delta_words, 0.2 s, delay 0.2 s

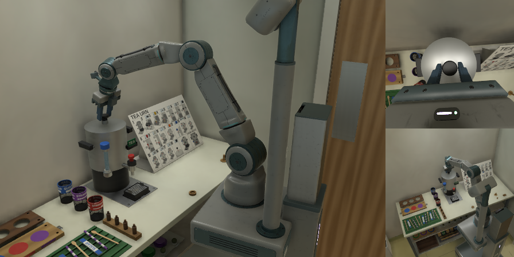R -370 516 1422, -25 93 26, 58 -7 81, 40. Base. Camera 842, 0 38 93, 100 1 0

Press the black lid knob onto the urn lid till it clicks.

R right 2 up 6 near 2 tipnear 1 tipright 1 open 9 B500500500
